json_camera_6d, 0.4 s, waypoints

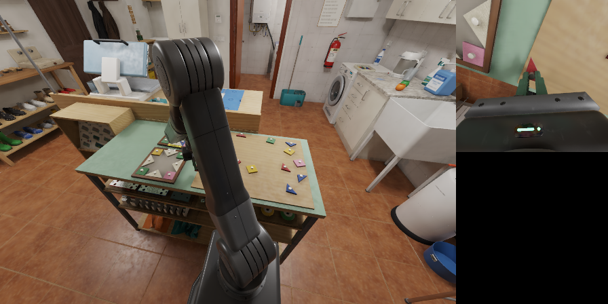R -151 71 796, 0 74 67, 96 -20 22, 12. Base. Head 11 42. Camera 666, 0 -74 -67
{"arm": {"position": [-0.151, 0.071, 0.796], "rotation": [-0.295, -0.642, 0.708, 0.955, -0.198, 0.219], "gripper": 0.012}, "base": [0.000, 0.000, 0.000], "head": [0.197, 0.732]}

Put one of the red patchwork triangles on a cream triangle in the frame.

{"arm": {"position": [-0.280, 0.050, 0.823], "rotation": [-0.242, -0.648, 0.722, 0.970, -0.163, 0.178], "gripper": 0.000}, "base": [0.000, 0.000, 0.000], "head": [0.197, 0.732]}
